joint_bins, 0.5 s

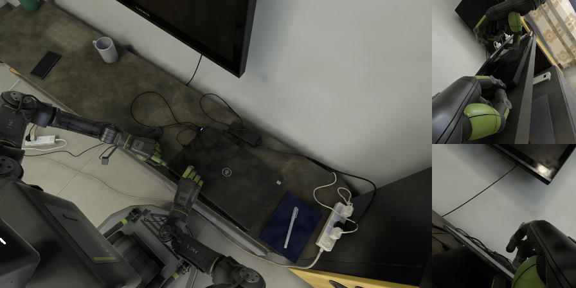R joints 46 27 -115 106 -56 -77 113, 397 13 74, 69 29 -66, 61 26 75, 21, tips 19 23 104, 17 74 108, 6 44 74, -10 40 66, -21 39 59. L joints 40 59 -95 90 16 28 30, 361 174 -10, 20 -46 -87, -36 79 -50, 0, tips 33 -78 95, 30 -109 122, 5 -40 64, -10 -38 58, -22 -37 55. Torso joints 227. Camera 257 -230 1029, 28 25 -93, 67 -74 0

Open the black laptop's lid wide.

125 126 128 123 126 128 131 63 125 124 131 128 128 128 128 128 128 128 128 128 128 128 128 141 132 119 137 120 122 139 0 128 128 128 126 124 127 128 128 128 128 128 128 128 128 128 128
